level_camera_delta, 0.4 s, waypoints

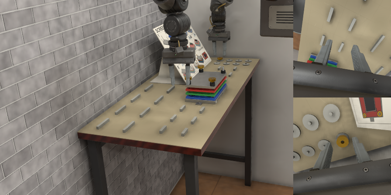R 362 523 2042, 0 100 -1, -84 0 55, 45. L 86 427 1298, 0 100 0, -97 0 26, 44. Base. Camera 569, -3 35 94, 100 9 0

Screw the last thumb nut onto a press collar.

R502504505501500500500 L500500500
